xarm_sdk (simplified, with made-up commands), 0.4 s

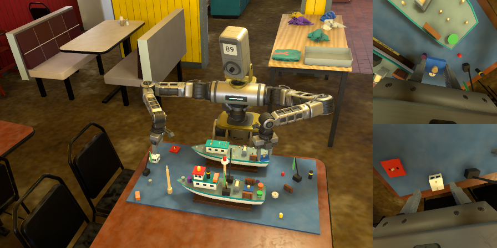R 360 -393 100, -1 -16 -99, 100 -6 0, 72. L 400 182 157, 0 0 -100, -45 89 0, 43. Base. Camera 1723 229 1212, -80 -26 -55, -27 96 -6
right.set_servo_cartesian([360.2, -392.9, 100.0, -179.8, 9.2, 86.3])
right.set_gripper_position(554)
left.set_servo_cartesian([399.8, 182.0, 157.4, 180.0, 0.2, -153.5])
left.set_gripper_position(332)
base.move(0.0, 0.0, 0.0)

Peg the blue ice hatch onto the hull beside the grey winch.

right.set_servo_cartesian([362.8, -411.2, 71.0, -180.0, 9.9, 86.3])
left.set_servo_cartesian([336.9, 148.1, 148.0, 180.0, -0.1, -171.2])
left.set_gripper_position(255)
base.move(-0.1, 0.0, 0.0)
